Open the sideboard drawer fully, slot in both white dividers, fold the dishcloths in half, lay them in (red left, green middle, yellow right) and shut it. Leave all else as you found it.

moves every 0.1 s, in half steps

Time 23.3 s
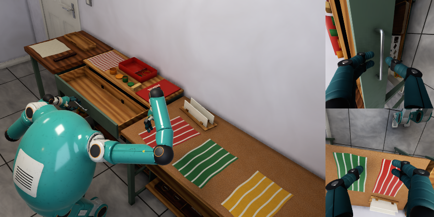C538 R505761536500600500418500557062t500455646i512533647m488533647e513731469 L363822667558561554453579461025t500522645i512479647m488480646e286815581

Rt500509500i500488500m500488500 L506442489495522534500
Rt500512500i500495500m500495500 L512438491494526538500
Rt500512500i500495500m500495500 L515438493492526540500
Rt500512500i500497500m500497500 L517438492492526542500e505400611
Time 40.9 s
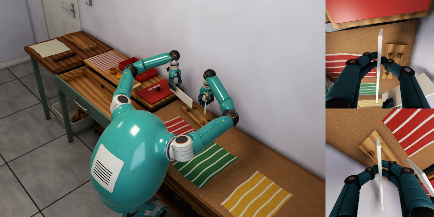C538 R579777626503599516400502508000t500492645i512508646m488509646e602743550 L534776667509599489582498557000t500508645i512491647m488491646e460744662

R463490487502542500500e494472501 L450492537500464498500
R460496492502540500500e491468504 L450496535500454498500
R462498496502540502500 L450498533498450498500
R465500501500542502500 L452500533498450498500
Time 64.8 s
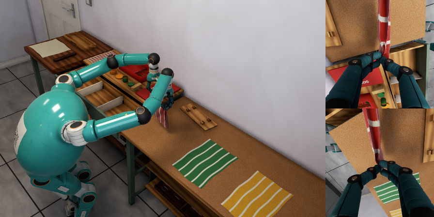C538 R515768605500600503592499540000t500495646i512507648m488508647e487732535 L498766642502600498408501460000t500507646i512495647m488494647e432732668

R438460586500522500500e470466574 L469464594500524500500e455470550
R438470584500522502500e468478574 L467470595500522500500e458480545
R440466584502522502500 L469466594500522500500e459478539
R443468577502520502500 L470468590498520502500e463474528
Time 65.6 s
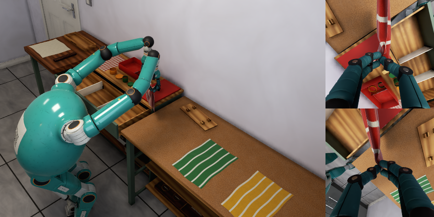C538 R495757631499600503599500517000t500495646i512507648m488508646e473723561 L489756671500600496401500483000t500507646i512495647m488494646e419724681

hold
hold
hold
hold
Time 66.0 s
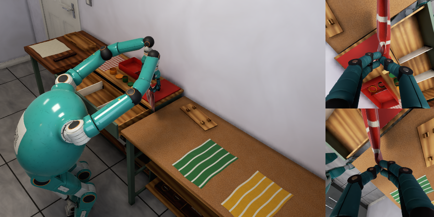C538 R496757631499600503598500517000t500495646i512507648m488508646e473723561 L489756671500600496401500483000t500507646i512495647m488494646e419724681

hold
hold
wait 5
B500501501
B500503503
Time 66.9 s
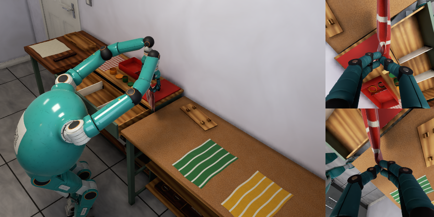C538 R496757631499600503598500517000t500495646i512507648m488508646e473723562 L489756671500600496402500483000t500507646i512495647m488494646e419724681

B499507507
B499511511
B499515515
B498518518
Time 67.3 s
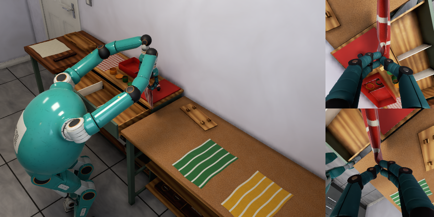C538 R491757639499600503598500520000t500495646i512507648m488508646e471723569 L483756678500600497402500480000t500507646i512495647m488494646e413724686

B498521521
B497524524
B497527528
B497530530
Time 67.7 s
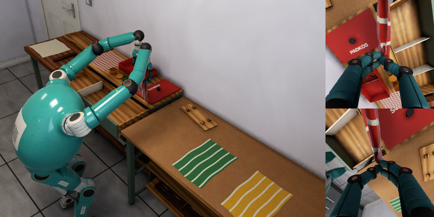C538 R481757656499600503596500527000t500495646i512507648m488508646e466723585 L470756695501600497404500473000t500507646i512495647m488494646e399724698

B497533532
B496535534
L498500500 B496536536
B495537537
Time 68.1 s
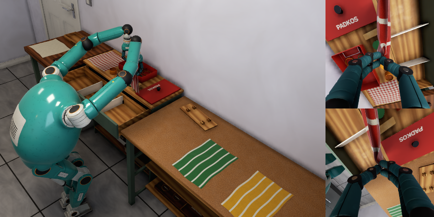C538 R463757680499600503593500537000t500495646i512507648m488508646e456723608 L449756718501600497407500463000t500507646i512495647m488494647e378724714

B495538538
B495538539
B496539539
B496539539
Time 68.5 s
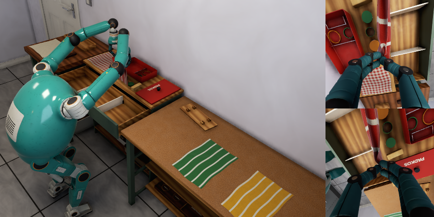C538 R441757705498600503588500548000t500495646i512507648m488508646e441723632 L422756741501600497412500453000t500507646i512495647m488494647e352724728

B496538539
B495537538
B495537536
B496535534
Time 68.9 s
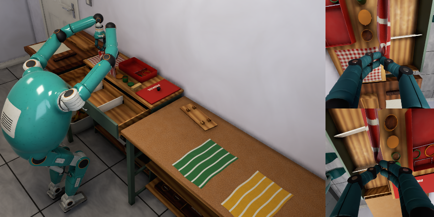C538 R416757727498600502582500557000t500495646i512507648m488508646e425723654 L393756760502600497418500443000t500507646i512495647m488494647e325724740

B497533533
B497530531
B497528528
B497525526
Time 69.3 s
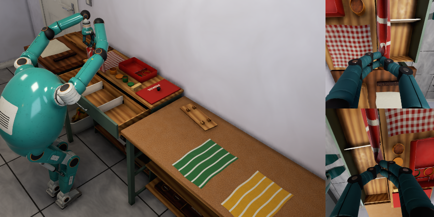C538 R396757741498600502577500564000t500495646i512507648m488508646e410723671 L371756772502600497423500436000t500507646i512495647m488494647e302724747

B497522523
B498519519
B499516515
B499513512
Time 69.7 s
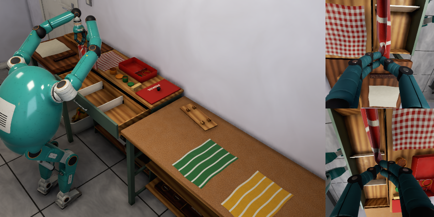C538 R379757751498600502572500569000t500495646i512507648m488508646e399723681 L351756780502600497428500431000t500507646i512495647m488494647e288724750

B499509509
hold
hold
hold
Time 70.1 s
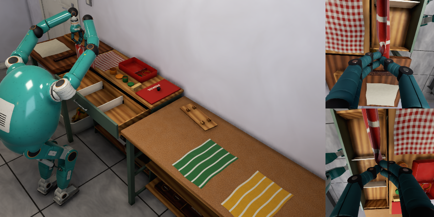C538 R375757753498600502571500570000t500495646i512507648m488508646e396723683 L347756782502600497429500430000t500507646i512495647m488494647e283724751

hold
hold
hold
hold
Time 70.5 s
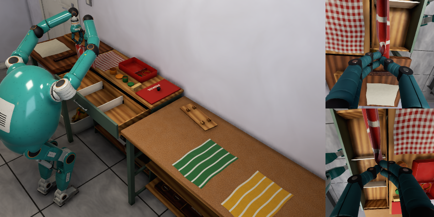C538 R375757753498600502571500570000t500495646i512507648m488508646e396723683 L347756782502600497429500430000t500507646i512495647m488494647e284724751

hold
hold
hold
hold
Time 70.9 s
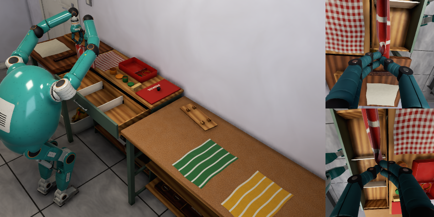C538 R375757753498600502571500570000t500495646i512507648m488508646e396723683 L347756782502600497429500430000t500507646i512495647m488494647e284724751

hold
hold
R500504500 L500504500
R502522502 L502522502
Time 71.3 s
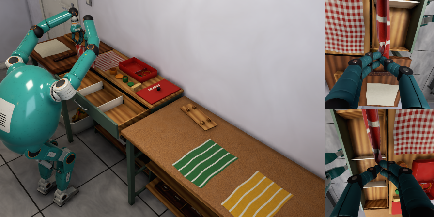C538 R375758753498600502571500570000t500495646i512507648m488508646e396723683 L347757782502600497429500430000t500506646i512495647m488494647e284724751

R505548505 L505546503
R508578509 L506576507
R510598508 L508598509
R510606510 L508608511
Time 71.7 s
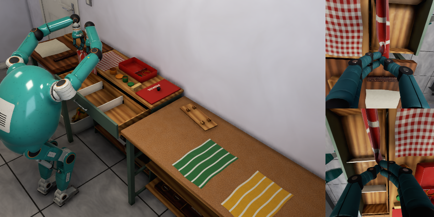C538 R377773754498600502571500570000t500495646i512507648m488508646e402732684 L348772783502600497429499430000t500506646i512495647m488494647e281732754

R510608508e523554503 L508606509e489544515
R508604507e518548500 L506602507e490540510
R507596505 L503596505
R502584500 L500586500
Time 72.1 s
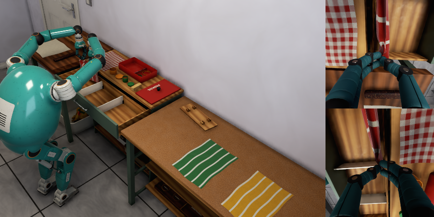C538 R378795756497600502571501570000t500495646i512507648m488508646e406743684 L350794785502600497429499430000t500507646i512495647m488495647e280741756

R494576493500500498500 L494574493
R482560483 L482560483
R472550473 L472550473
R466544464 L464542465
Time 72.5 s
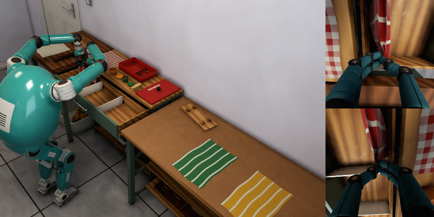C538 R375809752498600502571500570000t500495646i512507648m488508646e409751683 L346808781502600497429500430000t500506646i512495647m488495647e274748757

R461540461 L459538460e445506501
R457538460e514514491 L457536458e444502497
R457536460e511512494 L458536458e450504496
R459538460500500500500 L459536460500500500500
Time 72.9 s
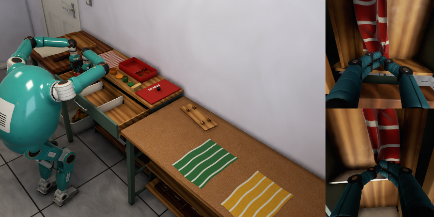C538 R366817743498600502571500570000t500495646i512507648m488508646e412754681 L337816772503600497429500430000t500506646i512495647m488495647e263749757

R461540461 L459538460
R461538461 L461540461
R462540463 L464540463
R465540469 L467538468
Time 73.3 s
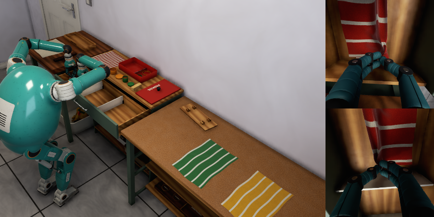C538 R357825735498600502571500570000t500495646i512507648m488508646e412759680 L329824764503600498429500430000t500506646i512495647m488495646e254751756

R472538473 L472536473
R477536476 L475536477
R479534478 L479534478
R482528483 L482528481
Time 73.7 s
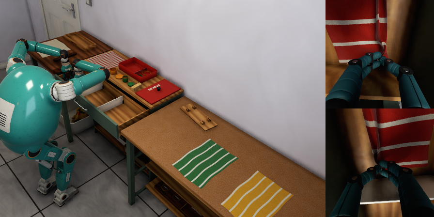C538 R352833729498600502571500570000t500495646i512507648m488508646e412764680 L323832758503600498429500430000t500506646i512495647m488495646e249754755

R487520488e496504501 L487518486
R492510493 L492510493
hold
hold
